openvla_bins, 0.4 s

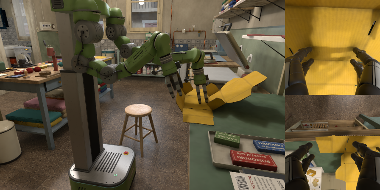R 173 -22 890, 37 90 22, 24 -33 91, 105, tips 18 -60 146, 18 60 147, -18 60 147, -18 -61 147. L 362 16 1085, 23 94 26, 25 -32 91, 106, tips 19 61 147, 18 -61 146, -18 -61 146, -18 60 147. Base. Camera 1218, 0 -94 -33

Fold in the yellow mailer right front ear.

89 165 131 135 137 106 212 128 128 128 128 128 128 128 128 128 128 128 128 127 141 133 128 128 128 215 128 128 128 128 128 128 128 128 128 128 128 128 128 128 128
